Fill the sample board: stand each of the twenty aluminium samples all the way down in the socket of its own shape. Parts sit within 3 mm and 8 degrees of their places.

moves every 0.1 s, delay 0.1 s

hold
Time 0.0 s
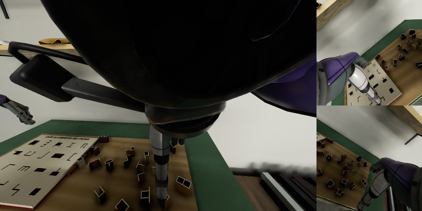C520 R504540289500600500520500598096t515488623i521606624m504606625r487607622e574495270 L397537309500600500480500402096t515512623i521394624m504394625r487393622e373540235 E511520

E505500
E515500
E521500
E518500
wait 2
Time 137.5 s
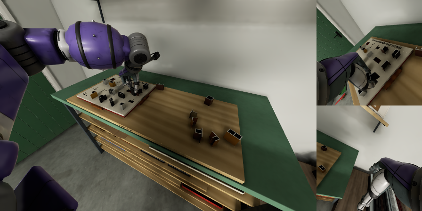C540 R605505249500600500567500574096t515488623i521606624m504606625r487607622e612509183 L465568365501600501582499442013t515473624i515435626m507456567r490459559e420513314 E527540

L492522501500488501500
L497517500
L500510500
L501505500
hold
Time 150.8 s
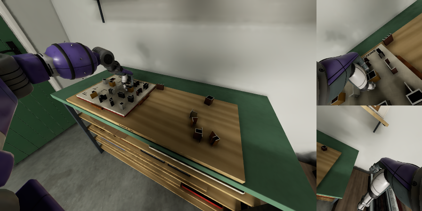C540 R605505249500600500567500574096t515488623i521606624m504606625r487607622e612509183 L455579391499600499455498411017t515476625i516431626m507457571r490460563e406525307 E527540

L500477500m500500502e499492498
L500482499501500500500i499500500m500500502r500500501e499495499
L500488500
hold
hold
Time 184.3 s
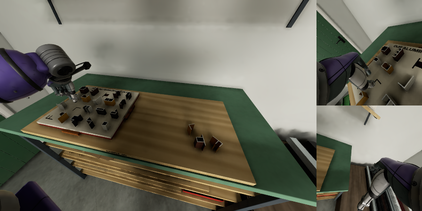C540 R605505249500600500567500574096t515488623i521606624m504606625r487607622e612509183 L407570349493600503577508437012t515472624i516434626m507456573r490460565e380532274 E527540

L574501487499547498500
L573501485499547498500
L571500484499546499500
L572500483499547499500
L572501483498547499500
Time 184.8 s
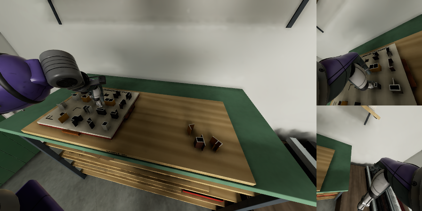C540 R605505249500600500567500574096t515488623i521606624m504606625r487607622e612509183 L444571342497600506506506400013t515472624i515434626m507456574r490460565e382531277 E527540

L571501482498546499500
L571500480498547499500
L569500478498547499500
Re500500501 L568500478498546499500e526491537
L568500477499546499500e534488541
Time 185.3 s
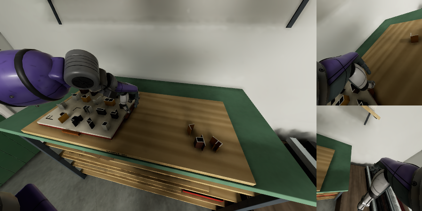C540 R605505249500600500567500574096t515488623i521606624m504606625r487607622e612509183 L479571331500600504431503427013t515472624i515434626m507456574r490460565e392528293 E527540

L567500477499545499500e541488542
L567501475498546500500e550491544
L566501474499546500500e557493543
L567500472499547500500e567493541
L567500470499546500500
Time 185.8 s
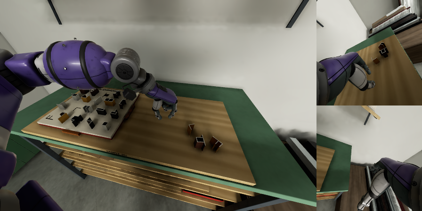C540 R605505249500600500567500574096t515488623i521606624m504606625r487607622e612509183 L513571318501600501400501500013t515472624i515434626m507456574r490460565e418523315 E527540

L565500470500545500500
L563501469500545500500
L556504471500541500500e581508509
L549507473500536500500
L534510481501525500500
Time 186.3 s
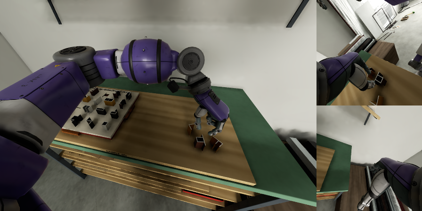C540 R605506249500600500567500574096t515488623i521606624m504606625r487607622e612509182 L544572303500600500428500570013t515472624i515434626m507456574r490460565e459527323 E527540

L517514489501513500500
L506510496500506499500
L501505500
L500501501500500500500
L500500500
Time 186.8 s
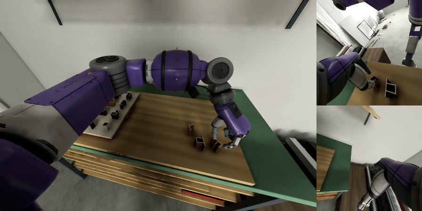C540 R605506249500600500567500574096t515488623i521606624m504606625r487607622e612510182 L551577299500600500443500582013t515472624i515434626m507456574r490460565e467531322 E527540

hold
L499503499
L499507499
L500512499
L500515500
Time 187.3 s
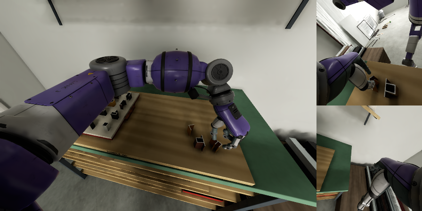C540 R605506249500600500567500574096t515488623i521606624m504606625r487607622e612510182 L551579299500600500442500582013t515472624i515434626m507456574r490460565e467532322 E527540

L500513500
L500510500i500501500
L500506500t500495500i500505500
Li500505500
L500501501i500506500
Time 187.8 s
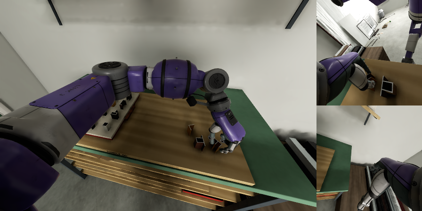C540 R605506249500600500567500574096t515488623i521606624m504606625r487607622e612510182 L551584299500600500442500582009t515470624i516437626m507456574r490460565e467535322 E527540

Lt500496500i501506500
Lt500501500i500502500
Lt500496499i501505498m500500499
Lt501494498i501506497m500500497r500500497
L500498500t501492498i501507498
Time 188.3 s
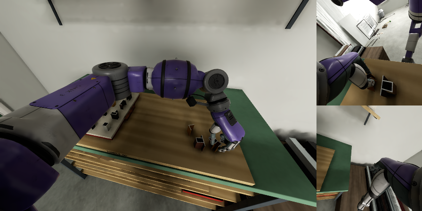C540 R605506249500600500567500574096t515488623i521606624m504606625r487607622e612510182 L551584299500600500442500582005t515468624i516441626m507456573r490460565e467535322 E527540

L500493499m500500497r500500497
L500485499m500500497r500500497
L500477500t500494499m500500497e501486500
L500474500e502484500
L500475500m500500497r500499499e501486500
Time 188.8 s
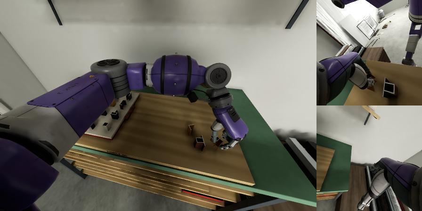C540 R605506250500600500567500574096t515488623i521606624m504606625r487607622e612510182 L551578299500600500442500582005t515468624i516441626m507456568r490460560e467530322 E527540

L500483500e501491500
L500491500
L500498500i501506498r499499499
hold
hold
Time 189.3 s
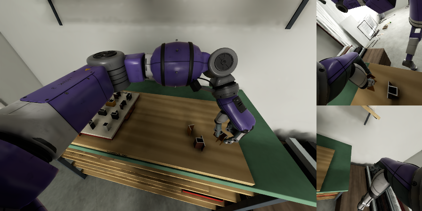C540 R605506249500600500567500574096t515488623i521606624m504606625r487607622e612510182 L551572299500600500442500582005t515468625i516441626m507456566r490459559e467528322 E527540

L497497502500498500500
L493492505500495500500
L481489514500486500500
L466491524501474500500
L452494533501463500500e428490499
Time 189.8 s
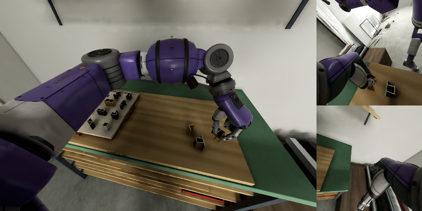C540 R605506249500600500567500574096t515488623i521606624m504606625r487607622e612510182 L546569303500600500432500573005t515468625i516441626m507456566r489458559e455525324 E527540

L444497536500458500500e420489491
L442499534499457500500e422491483
L441499532500457500500t502493498e428494476
L439500530500456500500e431499470
L438499528500456500500e439503466
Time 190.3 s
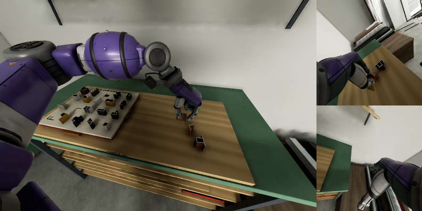C540 R605506249500600500567500574096t515488623i521606624m504606625r487607622e612510182 L517567320500600501400500508005t516468625i516441626m507456566r489458559e417522314 E527540

L436500526500455501500e444506463
L435500524500455501500e451509461
L435500522500456501500e458510461
L433500520500456501500
L432500518500456501500
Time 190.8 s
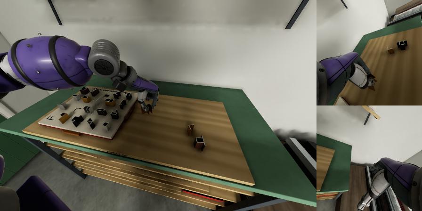C540 R605506249500600500567500574096t515488623i521606624m504606625r487607622e612510183 L484567332500600500424500435005t516468624i516441626m507456566r489458559e392526294 E527540

L430500516499455501500
L428500513499454501500
L427500511500455501500
L427500509500455501500e487510470
L426500507499455501500e490511474
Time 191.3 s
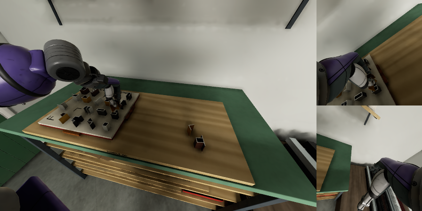C540 R605506249500600500567500574096t515488623i521606624m504606625r487607622e612510183 L448567339500600500493500400005t516468624i516441626m507456566r489458559e381532275 E527540

L424500504499455501500e492509477
L422500502499455501500e494506480
L422501499499456501500e496505483
L420500497499455501500e496503485
L418500495499455501500e497501488
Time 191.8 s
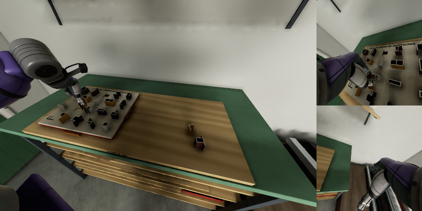C540 R605506249500600500567500574096t515488623i521606624m504606625r487607622e612510182 L410567340501600500566499424004t516468624i516441626m507456566r489458559e377536264 E527540

L419502493498456501500
L430509493499462501500
L446518493499470501500t500494498
L468522496499482501500
L487520499
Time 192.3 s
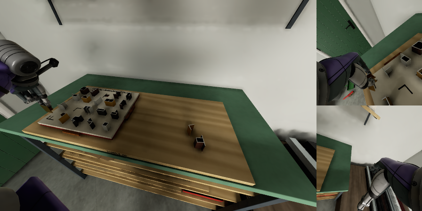C540 R605506249500600500567500574096t515488623i521606624m504606625r487607622e612510183 L376572337502600499598498479005t516468624i516441626m507456566r489458559e377535260 E527540

L497515500
L500508500
hold
hold
hold
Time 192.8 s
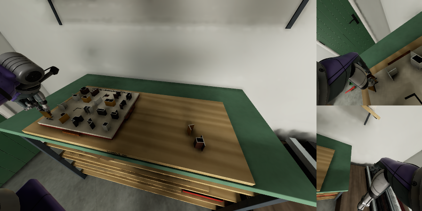C540 R605506249500600500567500574096t515488623i521606624m504606625r487607622e612510183 L374577337501600499598499482005t516468624i516441626m507456566r489458559e377535260 E527540

L500500500500501501500
L500501500499503502500
L500504500
L500506500
L500505500
L500504499
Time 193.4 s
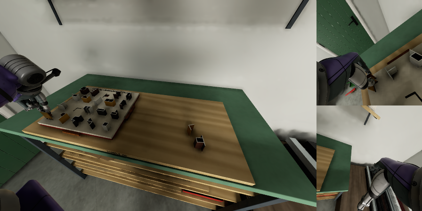C540 R605506249500600500567500574096t515488623i521606624m504606625r487607622e612510183 L374579337499600498598501479005t516468624i516441626m507456566r489458559e377535260 E527540

L500504500
L500505500
L500505500
L500505500
L500504500
